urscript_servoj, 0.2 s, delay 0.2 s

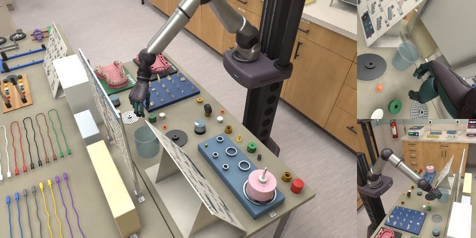R joints 1 44 6 85 44 31 -79, 643 127 116, 0 0 -100, 68 74 0, 41, tips 15 19 124, 23 74 125, 6 75 125, -10 40 66, -21 39 60. Torso joints 677. Base. Camera 793 1080 923, -23 -70 -67, -94 35 -5
servoj([0.0114, 0.7733, 0.1072, 1.4781, 0.7679, 0.5401, -1.3792])
rq_move(147)
set_thumb([0.015, 0.019, 0.124])
set_index([0.023, 0.074, 0.125])
set_middle([0.006, 0.075, 0.125])
set_ring([-0.010, 0.040, 0.066])
set_little([-0.021, 0.039, 0.060])
set_torso([0.677])
set_base([0.000, 0.000, 0.0000])

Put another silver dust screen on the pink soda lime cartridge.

servoj([0.1394, 0.9372, 0.0665, 1.2884, 0.7665, 0.5884, -1.4021])
set_base([0.000, 0.000, 0.0005])
